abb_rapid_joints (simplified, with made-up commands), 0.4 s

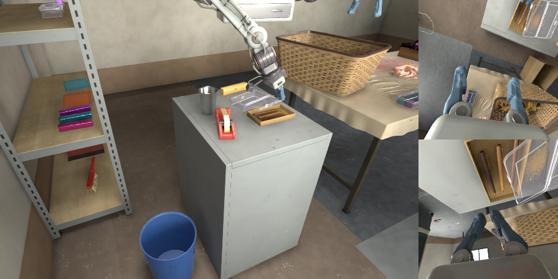R joints 98 9 46 93 17 -17 74, 344 20 817, -14 49 -86, -97 -26 1, 9. L joints 155 38 43 109 73 -43 78, 355 254 1093, 4 -3 -100, -94 -35 -2, 72. Torso joints 475. Base. Camera 1170 -370 1204, -82 12 -56, 15 99 0
T_ROB_R: MoveAbsJ [98.4,9.0,45.8,93.4,17.3,-16.7,74.5], v10, fine, tool0;
T_ROB_R: g_MoveTo 8.5;
T_ROB_L: MoveAbsJ [155.3,38.2,42.5,109.3,72.6,-43.5,78.4], v10, fine, tool0;
T_ROB_L: g_MoveTo 72.0;
Set_torso [475.4];
Set_base [0.0,0.0,0.0];

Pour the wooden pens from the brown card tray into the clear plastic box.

T_ROB_R: MoveAbsJ [89.4,7.8,44.0,86.4,11.4,-16.0,69.2], v150, fine, tool0;
T_ROB_R: g_MoveTo 9.9;
